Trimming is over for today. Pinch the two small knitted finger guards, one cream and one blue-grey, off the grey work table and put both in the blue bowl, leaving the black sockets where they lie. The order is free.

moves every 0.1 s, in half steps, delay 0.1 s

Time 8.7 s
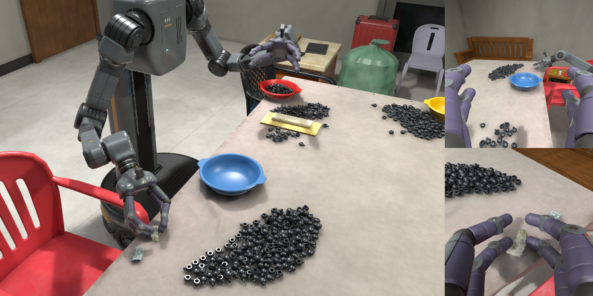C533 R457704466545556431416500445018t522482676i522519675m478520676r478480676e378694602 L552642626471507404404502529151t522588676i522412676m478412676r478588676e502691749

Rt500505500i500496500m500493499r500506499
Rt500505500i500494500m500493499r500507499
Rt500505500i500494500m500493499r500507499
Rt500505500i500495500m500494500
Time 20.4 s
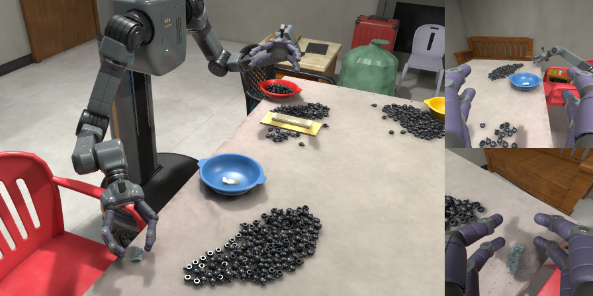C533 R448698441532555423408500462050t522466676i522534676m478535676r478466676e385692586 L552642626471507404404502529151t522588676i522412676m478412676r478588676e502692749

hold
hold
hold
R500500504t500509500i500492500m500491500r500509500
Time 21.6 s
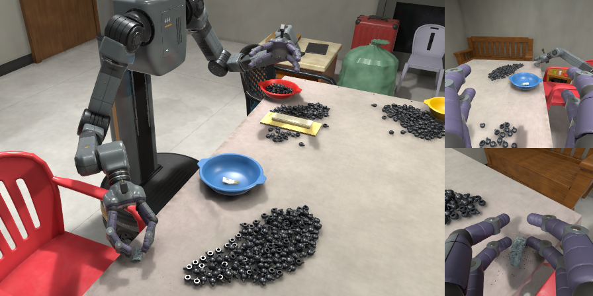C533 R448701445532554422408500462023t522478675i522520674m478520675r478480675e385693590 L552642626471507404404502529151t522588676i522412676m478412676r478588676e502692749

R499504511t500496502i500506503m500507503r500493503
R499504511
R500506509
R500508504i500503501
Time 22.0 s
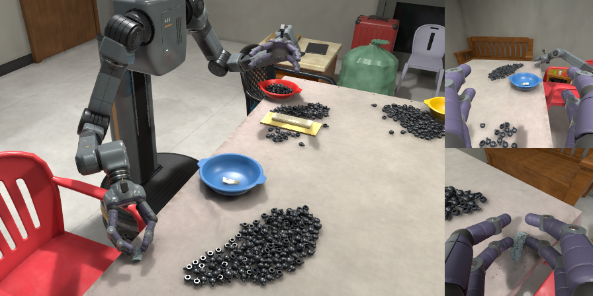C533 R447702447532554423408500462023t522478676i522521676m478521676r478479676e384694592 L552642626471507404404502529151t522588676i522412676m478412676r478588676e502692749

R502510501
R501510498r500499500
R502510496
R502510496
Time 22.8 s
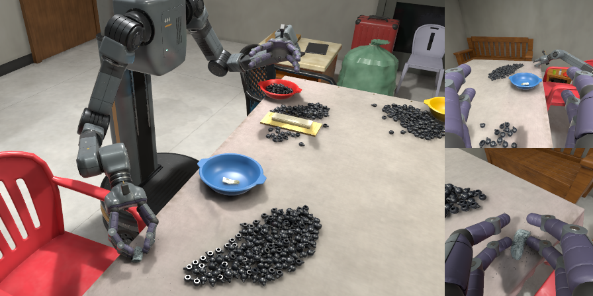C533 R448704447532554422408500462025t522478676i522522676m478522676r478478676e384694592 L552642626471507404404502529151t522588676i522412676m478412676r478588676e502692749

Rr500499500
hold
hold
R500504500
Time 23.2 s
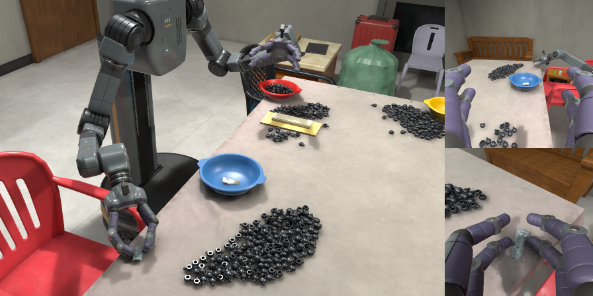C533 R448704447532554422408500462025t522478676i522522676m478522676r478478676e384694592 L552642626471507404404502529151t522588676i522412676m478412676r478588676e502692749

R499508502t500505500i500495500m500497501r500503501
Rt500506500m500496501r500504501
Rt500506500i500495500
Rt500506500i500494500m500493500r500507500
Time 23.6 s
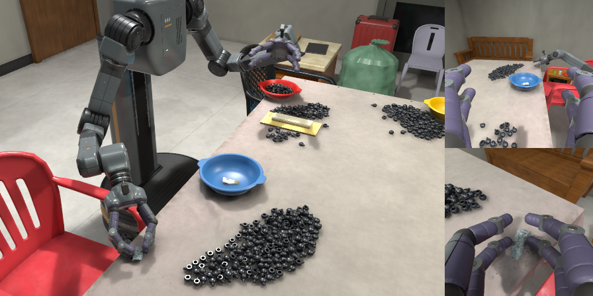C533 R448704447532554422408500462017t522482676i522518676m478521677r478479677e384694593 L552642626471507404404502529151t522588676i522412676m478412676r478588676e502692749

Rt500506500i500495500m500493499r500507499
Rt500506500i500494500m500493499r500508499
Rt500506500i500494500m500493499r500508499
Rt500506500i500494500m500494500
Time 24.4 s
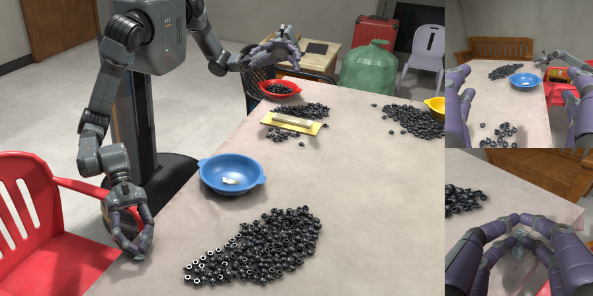C533 R448704447532554422408500462000t522494677i522510678m478511677r478487677e384694593 L552642626471507404404502529151t522588676i522412676m478412676r478588676e502692749

Ri500492498m500492499r500509499
Rm500493499r500509498
R497510497t500505498r500510498
Rt500508496i500488495m500491496r500510495
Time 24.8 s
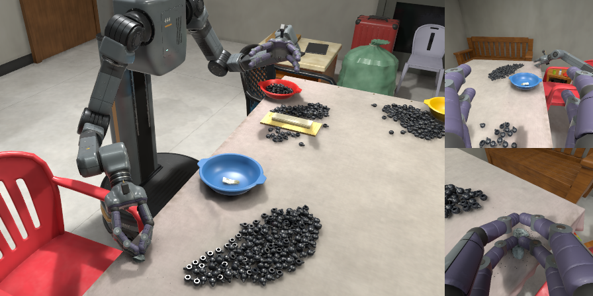C533 R448703447533554422408500462000t522493678i522509679m478507678r478489678e384694593 L552642626471507404404502529151t522588676i522412676m478412676r478588676e502692749

Rt500516492i500476489m500480490r500522490
Rt500525486i500464479m500468480r500534480
Rt500530482i500457472m500461474r500541474
hold
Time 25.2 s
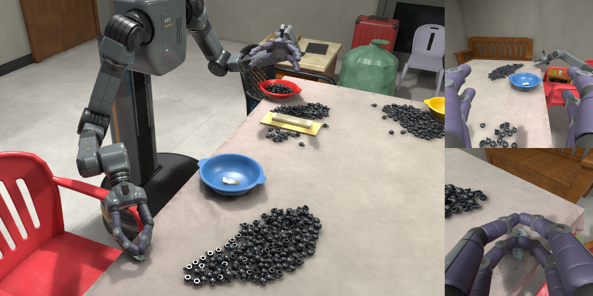C533 R448704447532554422408500462000t522495677i522508678m478506677r478491677e384694592 L552642626471507404404502529151t522588676i522412676m478412676r478588676e502692749

hold
R498500499
R498488499
R499468502
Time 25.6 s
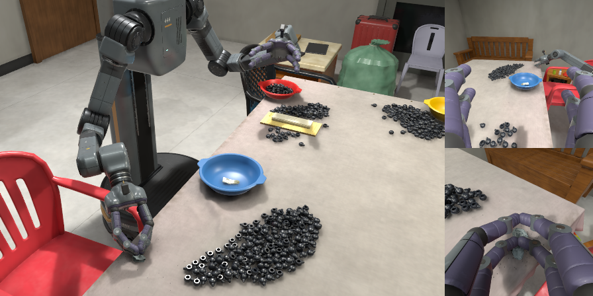C533 R448703447532555423408500462000t522495677i522508678m478505677r478491677e384694592 L552642626471507404404502529151t522588676i522412676m478412676r478588676e502692749

R504448506r500539475
R509438513e503496488
R514438517e507498490
R518450519
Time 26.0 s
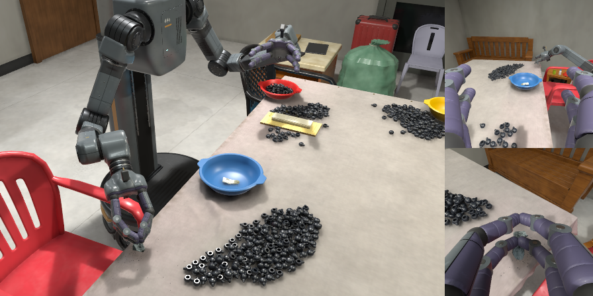C533 R449692449532554422408500462000t522495677i522508678m478505677r478491677e383693590 L552642626471507404404502529151t522588676i522412676m478412676r478588676e502692749

R516464518
R510480511
hold
hold
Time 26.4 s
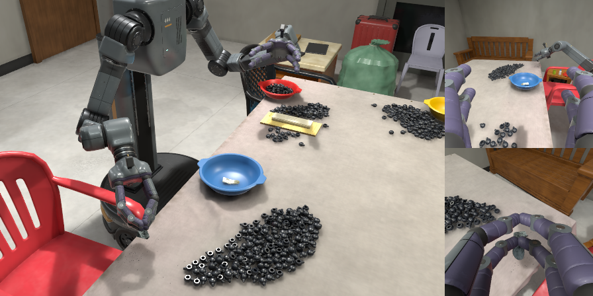C533 R452686452532554422408500462000t522495677i522508678m478505677r478491677e384692589 L552642626471507404404502529151t522588676i522412676m478412676r478588676e502691749

hold
hold
hold
hold
hold
R499500502
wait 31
R509492513500496500500
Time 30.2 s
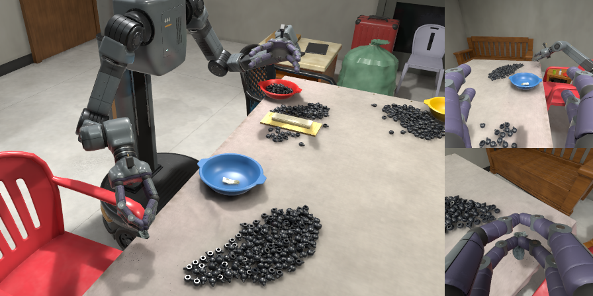C533 R452686452532555423408500462000t522495677i522508678m478505677r478491677e384692589 L552642626471507404404502529151t522588676i522412676m478412676r478588676e502691749

R522486528502492501500
R534480545502488501500e496500505
R546476559503484503500e497502507
R553474571503482503500
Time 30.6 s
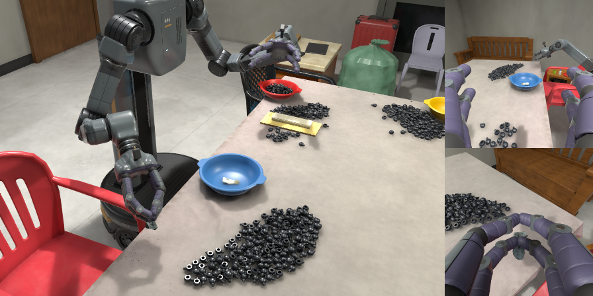C533 R457683460537555425410500455000t522495677i522508678m478506677r478491677e383692590 L552642626471507404404502529151t522588676i522412676m478412676r478588676e502692749

R559476578504480502500
R564484580504478502500e492500507
R564492580505478503500e496502509
R563496582505478503500r500539476e496500509
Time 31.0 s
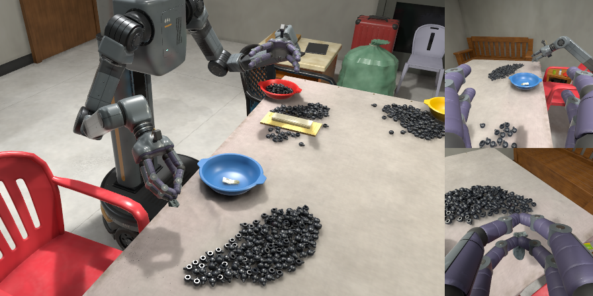C533 R471678477546558433418499443000t522495677i522508678m478506677r478492677e381692592 L552642626471507404404502529151t522588676i522412676m478412676r478588676e502692749

R563498582504476502500e495500506
R565500583504476502500e497500503
R563500582505478504500e501500498
R564498580505478504500e503500493
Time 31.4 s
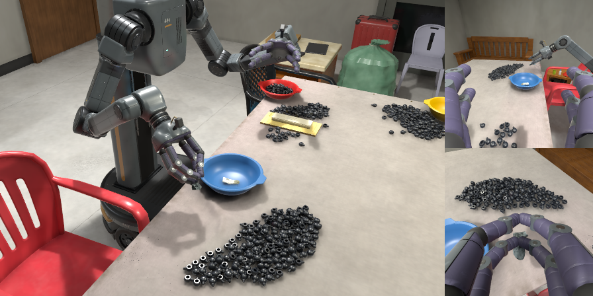C533 R485678495555560443429499430000t522495677i522508678m478506677r478492676e380693594 L552642626471507404404502529151t522588676i522412676m478412676r478588676e502692749

R564500580504478502500e504500491
R564502580504478502500e507500490
R564504580504478502500e511500490
R562522575504482502500r500538476e510504498
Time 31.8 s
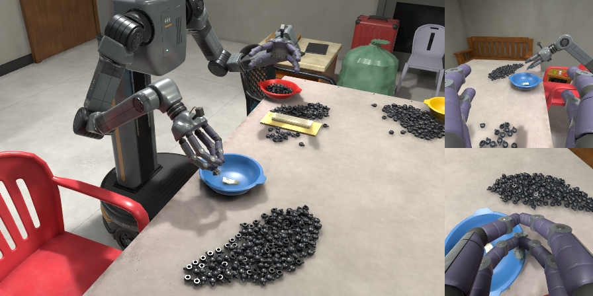C533 R499679513562563453441499420000t522495677i522508678m478506677r478492676e381693592 L552642626471507404404502529151t522588676i522412676m478412676r478588676e502692749

R557542566504488502500e507506510
R542558543e499506522
R526564521501496498500e494506528
R515562507e490504526
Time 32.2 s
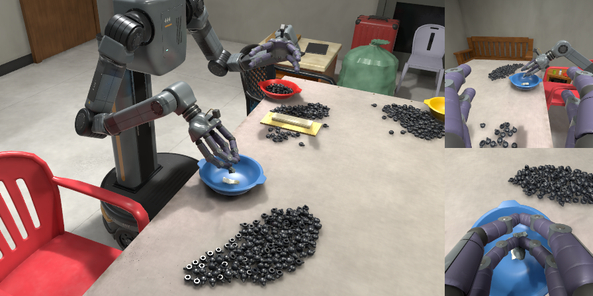C533 R510688526564565459447500415000t522495677i522508678m478506677r478492676e383693594 L552642626471507404404502529151t522588676i522412676m478412676r478588676e502691749

R506550501e491502520
R503536499e494500513
R501522498t500528483i500458473m500462475r500537477e497500507
R501512498t500519488i500470481m500473483r500527484
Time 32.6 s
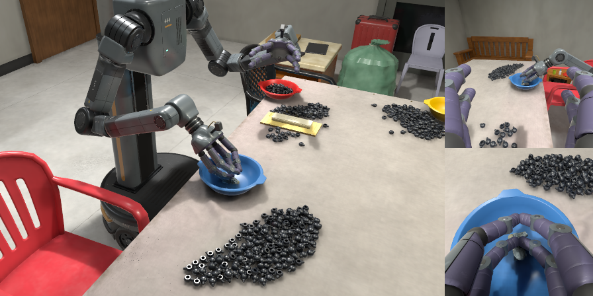C533 R512698526565564460447500415000t522495677i522508678m478506677r478492676e381694598 L552642626471507404404502529151t522588676i522412676m478412676r478588676e502692749

R500506500t500500496i500493493m500495494r500506495
Rt500487499i500510497m500511498r500490499
Rt500486500i500512499m500513499r500487500
Rt500489501m500513500r500486501
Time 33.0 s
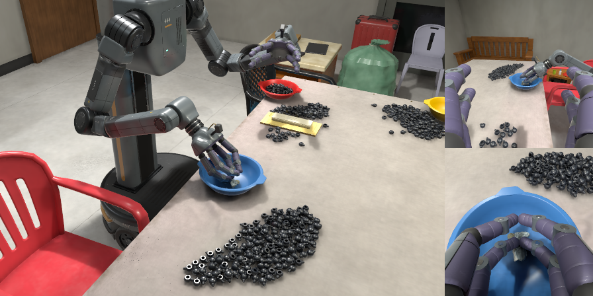C533 R512699526565564460447500415002t522488675i522510674m478510674r478489674e381694599 L552642626471507404404502529151t522588676i522412676m478412676r478588676e502692749

Rm500507501r500493501
Rm500502501r500499501
hold
R500498500t500495500i500505500m500504500r500496500
R499490502t500487500i500514500m500512500r500487500
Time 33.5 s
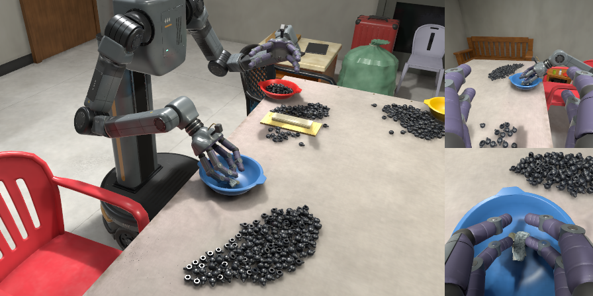C533 R512699526565564460447500415019t522480676i522519676m478520676r478480676e380694599 L552642626471507404404502529151t522588676i522412676m478412676r478588676e502692749

R497476501t500479500i500521500m500521500r500479500
R497460501t500477500i500524500m500523500r500477500
R497446503e514500480
R494430504e519500473
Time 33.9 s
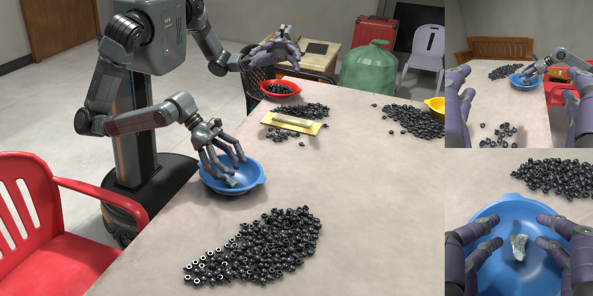C533 R512693526565564460447500415065t522457676i522541676m478541676r478459676e381694597 L552642626471507404404502529151t522588676i522412676m478412676r478588676e502692749

R491420505t500498500e523496464
R490414507e526496459
R489418506e528494458
R490430507e525492461
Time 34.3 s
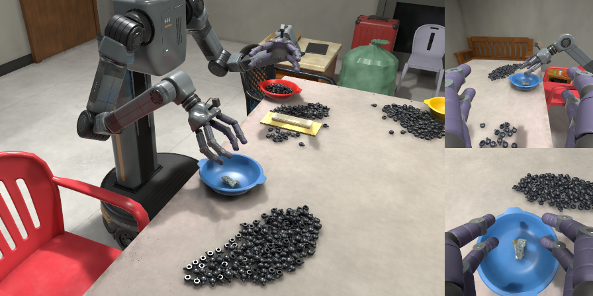C533 R510675527566564460447500415075t522453676i522547676m478546676r478454676e385694590 L552642626471507404404502529151t522588676i522412676m478412676r478588676e502692749

R493446506e521492470
R494462504e515494478
R495476502e509496485
R497488501e506498492
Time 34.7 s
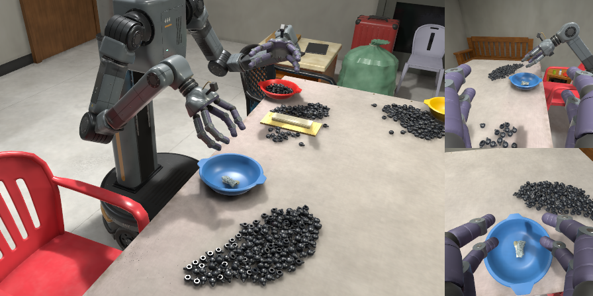C533 R508665528565564460447500415075t522453676i522547676m478546676r478453676e389692583 L552642626471507404404502529151t522588676i522412676m478412676r478588676e502692749

Re503498497
hold
hold
hold
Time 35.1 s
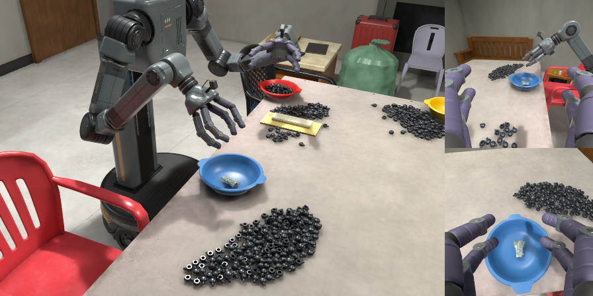C533 R508664528565564460447500415075t522453676i522547676m478546676r478453676e390692582 L552642626471507404404502529151t522588676i522412676m478412676r478588676e502692749

hold
hold
hold
hold
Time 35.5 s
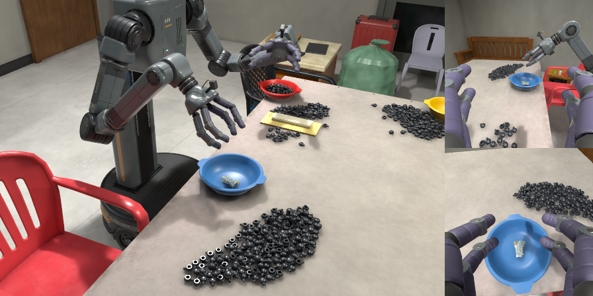C533 R508664528565564460447500415075t522453676i522547676m478546676r478453676e390692582 L552642626471507404404502529151t522588676i522412676m478412676r478588676e502692749

done
